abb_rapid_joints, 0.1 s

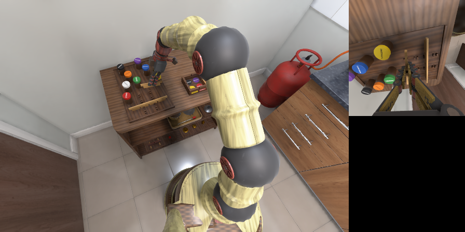R joints -19 21 27 75 25 57 -98, 622 307 867, -8 34 -94, -97 -23 0, 5. Torso joints 63. Camera 43 193 1535, 47 -1 -88, -2 -100 0
MoveAbsJ [-19.0,21.0,27.3,74.6,24.9,57.2,-98.0], vmax, fine, tool0;
g_MoveTo 4.9;
Set_torso [62.9];

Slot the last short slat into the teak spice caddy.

MoveAbsJ [-16.8,18.2,28.3,77.7,25.5,53.4,-91.9], vmax, fine, tool0;
g_MoveTo 0.0;
